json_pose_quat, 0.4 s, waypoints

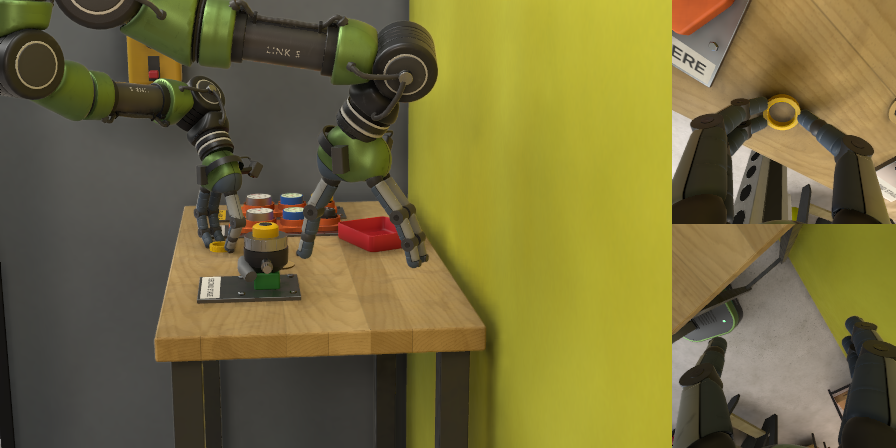R 617 -34 138, 6 1 -100, 98 -20 6, 126, tips 0 -75 146, 12 74 147, -12 74 147. L 273 422 17, 0 0 -100, 78 -63 0, 32, tips 0 24 145, 12 -25 146, -12 -25 146. Base. Camera 911 -1303 481, -24 94 -23, 97 25 -1
{"right": {"position": [0.617, -0.034, 0.138], "rotation": [0.014, 0.773, 0.634, 0.026], "gripper": 0.126, "thumb": [0.000, -0.075, 0.146], "index": [0.012, 0.074, 0.147], "middle": [-0.012, 0.074, 0.147]}, "left": {"position": [0.273, 0.422, 0.017], "rotation": [0.001, 0.902, 0.432, -0.002], "gripper": 0.032, "thumb": [0.000, 0.024, 0.145], "index": [0.012, -0.025, 0.146], "middle": [-0.012, -0.025, 0.146]}, "base": [0.000, 0.000, 0.000]}

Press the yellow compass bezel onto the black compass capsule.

{"left": {"position": [0.306, 0.462, 0.062], "rotation": [-0.002, 0.902, 0.432, -0.002], "gripper": 0.017, "thumb": [0.000, 0.000, 0.135], "index": [0.012, -0.005, 0.140], "middle": [-0.012, -0.006, 0.140]}}
